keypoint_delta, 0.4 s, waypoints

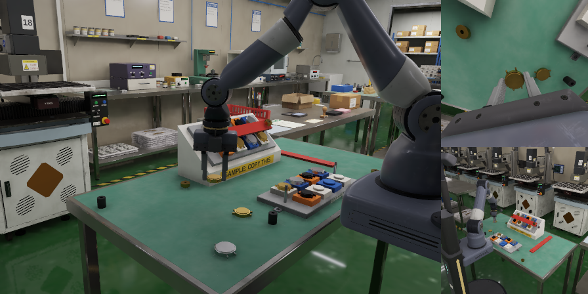R -8 316 858, -1 100 0, 100 1 -2, 40. Base. Camera 404, 1 27 96, 100 -3 0

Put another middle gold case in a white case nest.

R661494534517500480486500522 B500500500
